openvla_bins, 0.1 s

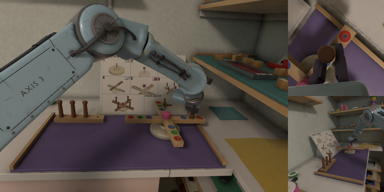R 200 54 728, 27 56 78, 83 27 -48, 15. Camera 418, 5 -93 -38

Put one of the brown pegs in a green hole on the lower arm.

128 128 128 128 128 128 103
